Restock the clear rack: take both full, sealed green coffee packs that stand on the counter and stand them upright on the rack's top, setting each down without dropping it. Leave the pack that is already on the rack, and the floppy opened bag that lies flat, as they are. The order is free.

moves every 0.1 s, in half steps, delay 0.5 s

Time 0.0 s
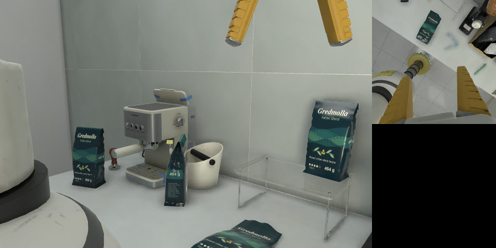C511 R536495353500600500600500504111e444389308

hold
R500504500
R500514500e500514500
R500528500e498530500
R500542500e500542500
R500552500e504544502
R500554500e506544502
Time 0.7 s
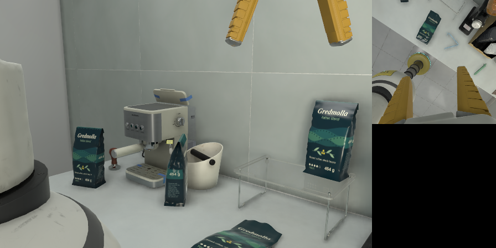C511 R536495353500600500600500504111e444389308

R500548500e502544500
R500544500e500544500
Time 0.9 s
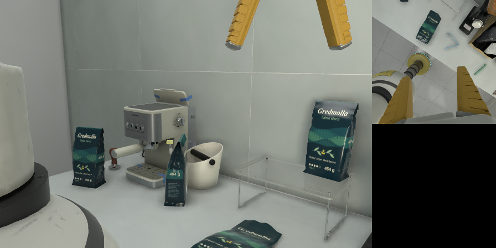C511 R536497353500600500600500504111e445390308

R500542500e500544500
R500542500e500544500
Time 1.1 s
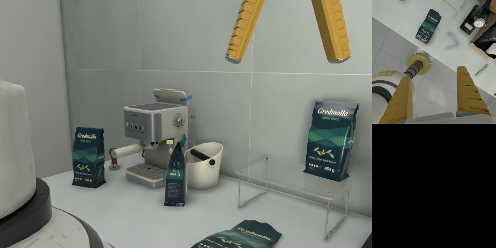C511 R535501353500600500600500504111e445394308

R500544500e500544500
R500544500e500544500
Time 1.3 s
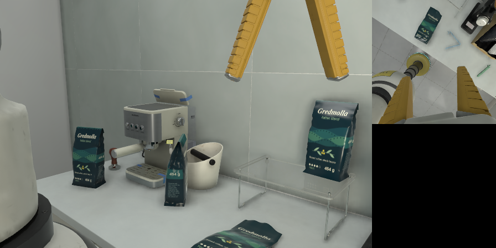C511 R536507353500600500600500504111e445399308

R500542500e500544500
R500542500e500544500
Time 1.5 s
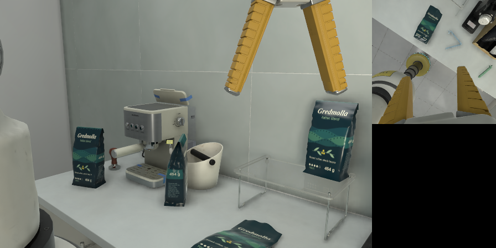C511 R535512353500600500600500504111e445403308

R500542500e498544500
R500532500e494544498
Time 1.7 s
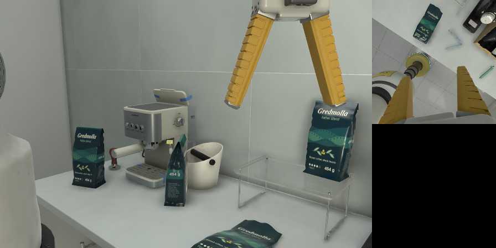C511 R536516353500600500600500504111e445408308

R500518500e494532498
hold
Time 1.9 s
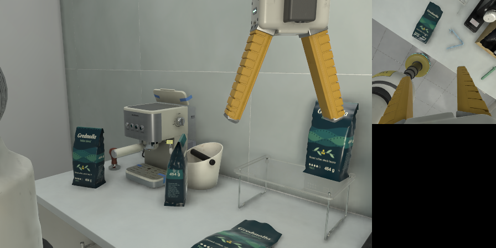C511 R536521353500600500600500504111e445412308

hold
hold
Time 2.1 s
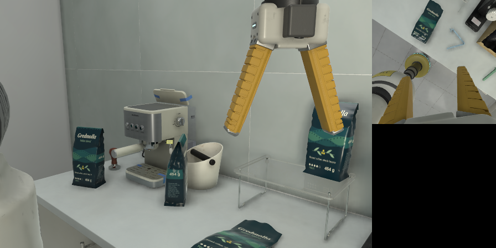C511 R535525353500600500600500504111e445417308

hold
hold
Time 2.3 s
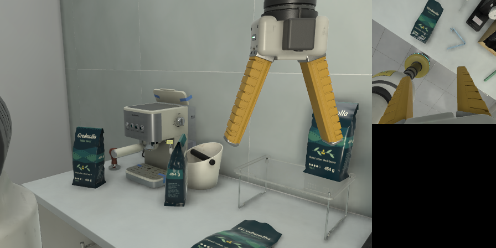C511 R536528353500600500600500504111e445421308

R495504520
R488506541
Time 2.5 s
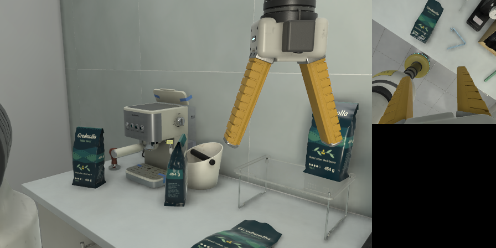C511 R535528353500600500600500504111e444424308

R481506567
R474506585500502500490
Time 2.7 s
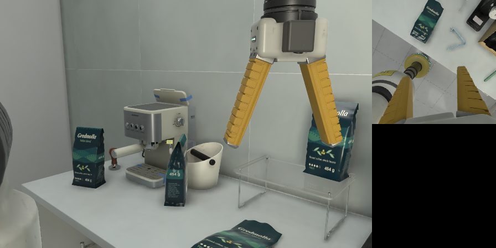C511 R536528353500600500600500504111e444423308

R469506601
R469504607502502500484
R467502610502504502500
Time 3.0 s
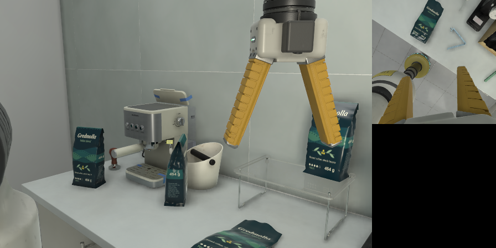C511 R535528354500600500600500504111e445423308

R467500608502504502500
R467498608502504500500
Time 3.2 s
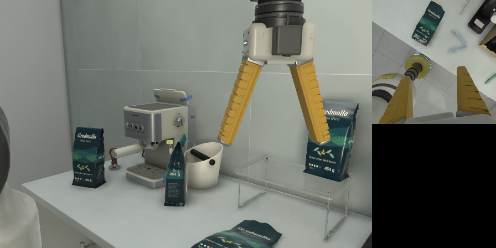C511 R533529360500600499600500504111e446423309

R467496610504504500500
R467494610504504502500
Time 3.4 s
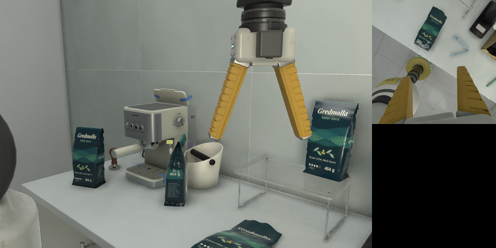C511 R530530370501600499600499503111e449423310

R467496610502504502500
R467498610502504500500
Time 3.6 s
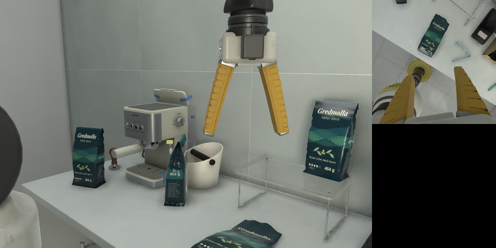C511 R527530382501600499600499502095e453423314

R467500610502504500500
R469502609502506502500
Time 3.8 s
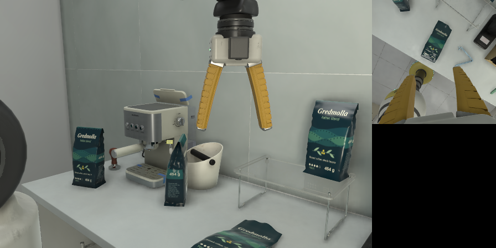C511 R523530392501600499600499500095e456424318

R469506609
R466508612504504500500
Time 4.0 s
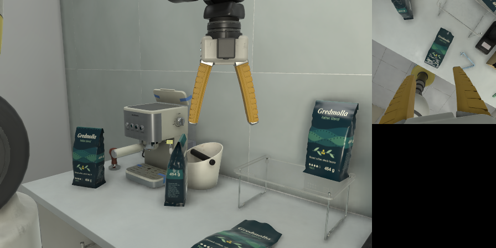C511 R520529404500600499600500499095e459424323

R467510608504504500500
R469512609502506500500
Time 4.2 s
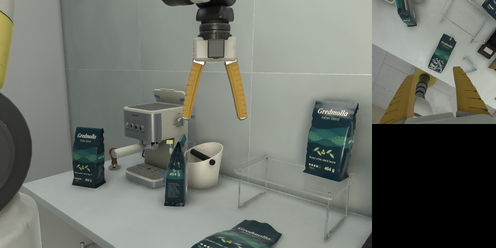C511 R516529415501600499600499497095e461426329

R471516611
R469520611502504500500
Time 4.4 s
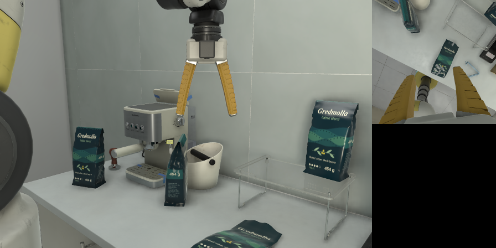C511 R513529426500600499600500495095e463428336

R467524604
R469530603504502500500
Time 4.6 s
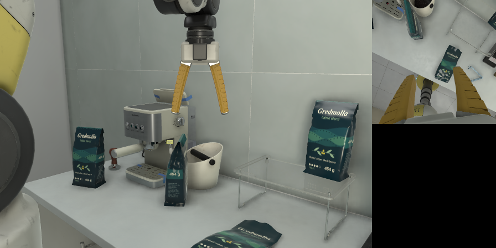C511 R510530437500600499600500494095e465431343

R473540603502502500500
R476552587
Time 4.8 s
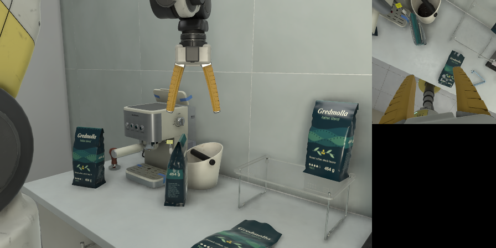C511 R506531448500600499600500492095e466434351

R480560571
R488558545
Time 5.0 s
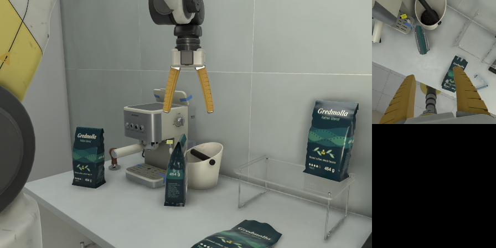C511 R503533460500600499600500491095e467439360

R495548524
R498528506
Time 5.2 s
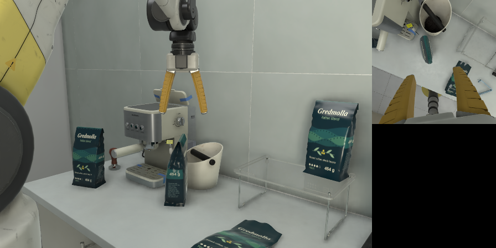C511 R500536470500600499600500490095e467445368

hold
R500500500
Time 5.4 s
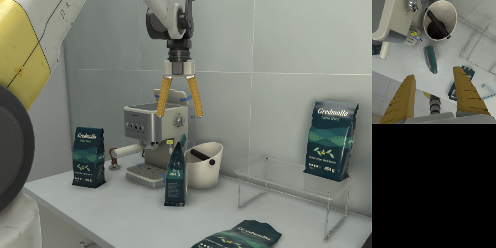C511 R497541480500600499599499490095e467453376

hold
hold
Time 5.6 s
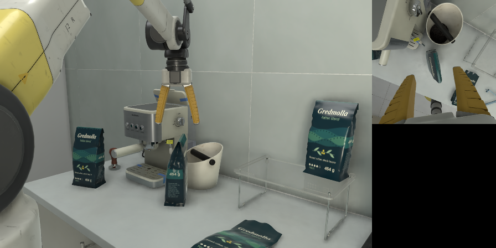C511 R495547485500600499599499490095e468458381

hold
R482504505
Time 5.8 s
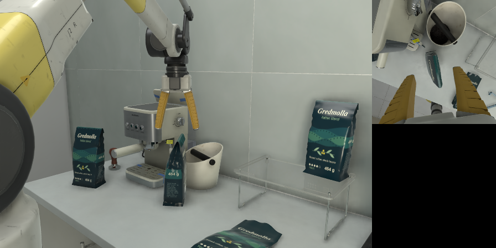C511 R495551486500600499599500490095e468460382

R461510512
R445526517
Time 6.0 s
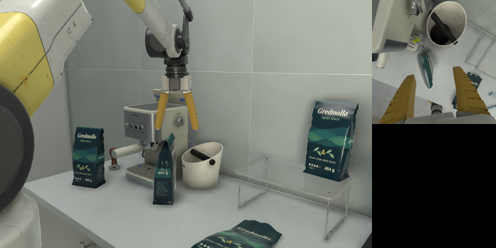C511 R495551486500600500599500490095e468460382

R445544517502500502500
R463566512502498502500
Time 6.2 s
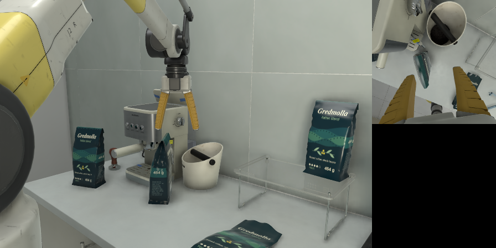C511 R495551486500600500599500490095e468460382

R486580505
R498584502
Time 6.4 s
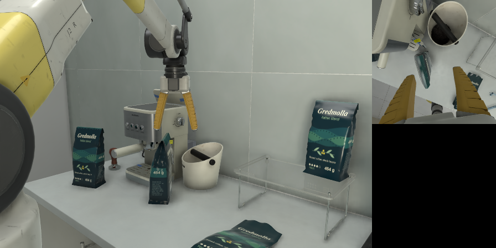C511 R493551487500600500599500490095e467460382

R500580500500500500483
R500566498
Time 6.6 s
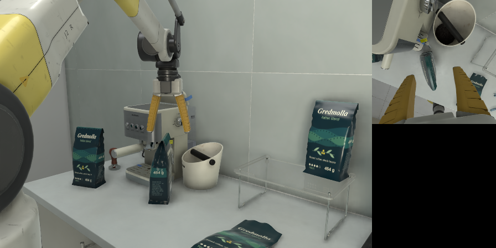C511 R487554488500600500599500490095e465461384

R500554500
R500544500
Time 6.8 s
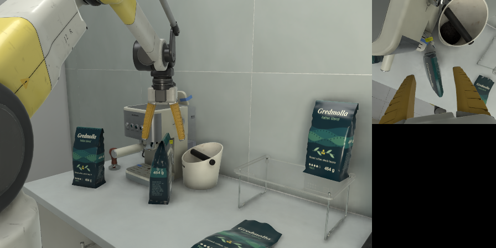C511 R484562490500600501600500490095e464463386

R500534500
R500518500
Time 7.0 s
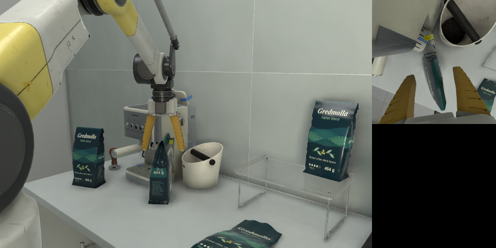C511 R484571490500600501600500490095e464467388

R500506500
hold
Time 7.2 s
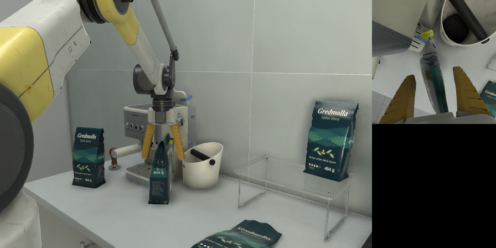C511 R484577489500600501600500490091e464470390

R500500500500500500465
hold
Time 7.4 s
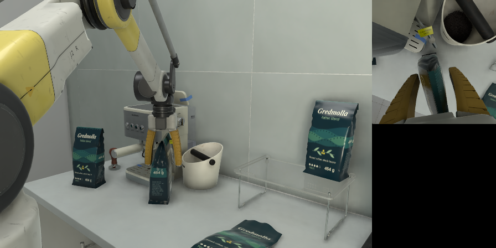C511 R484582490500600501600500490079e465472391

hold
hold
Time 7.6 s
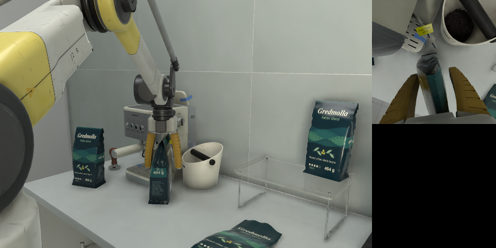C511 R484583490500600501600500490079e465473392

hold
hold
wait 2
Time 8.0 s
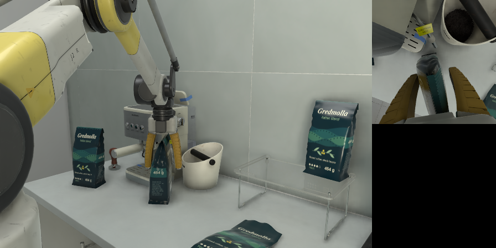C511 R484583490500600501600500490079e465473392

R500498500
R500482500
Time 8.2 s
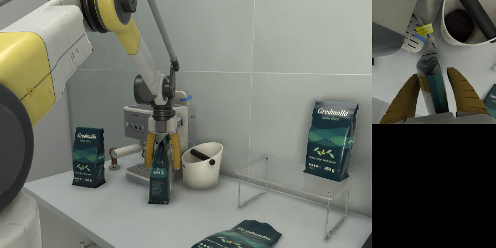C511 R484583490500600501600500490058e465473392

R502462498
R502438494
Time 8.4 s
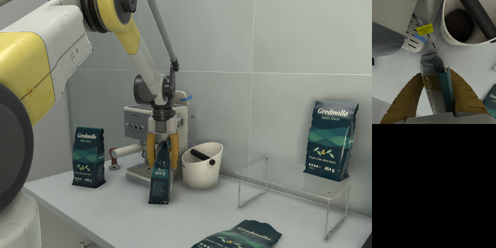C511 R484583490500600501600500490048e465473392

R504424490
R507424488
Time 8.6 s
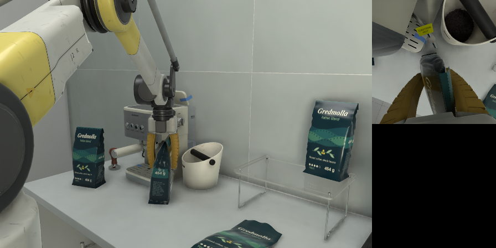C511 R484583490500600501600500490048e465473392

R509436486
R506462490
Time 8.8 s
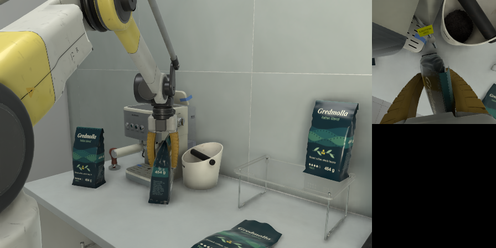C511 R484581490500600501600500490048e465473392

hold
hold
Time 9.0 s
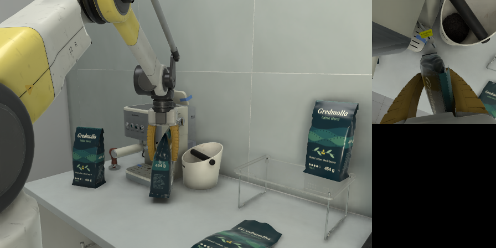C511 R484575489500600501600500490048e465470390

hold
hold
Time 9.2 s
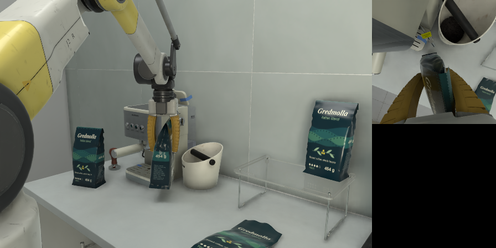C511 R485567488500600501600500490048e464465387

hold
hold
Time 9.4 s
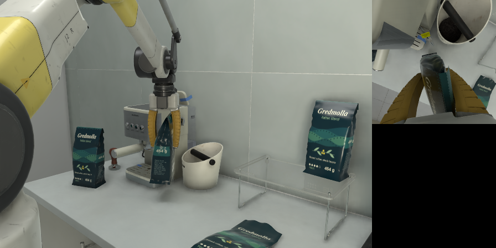C511 R485564487500600501600500490048e465463385

hold
hold
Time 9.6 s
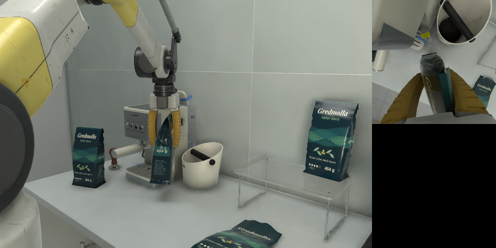C511 R485564487500600501600500490048e465463385

hold
hold
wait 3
